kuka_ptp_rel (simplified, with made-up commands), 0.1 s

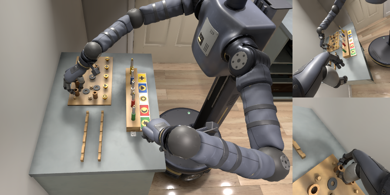R joints 68 13 -73 65 41 -62 43, 691 -19 34, 0 0 -100, 98 21 0, 13, tips 16 34 124, 24 61 125, 6 62 125, -10 40 63, -21 39 57. L joints 24 71 0 102 110 -98 -55, 414 389 204, 0 0 -100, -21 98 0, 31, tips 15 -24 124, 24 -70 125, 6 -70 125, -10 -40 66, -21 -39 60. Torso joints 677. Base. Camera 571 695 829, -19 -61 -77, -98 21 8

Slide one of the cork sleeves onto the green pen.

R: GRIP(0.0)
R: SET_index({index_x 0.3, index_y -1.3, index_z -0.1})
R: SET_ring({ring_x 0.0, ring_y -0.1, ring_z -1.3})
R: SET_little({little_x 0.5, little_y 1.1, little_z -1.2})
L: GRIP(30.2)
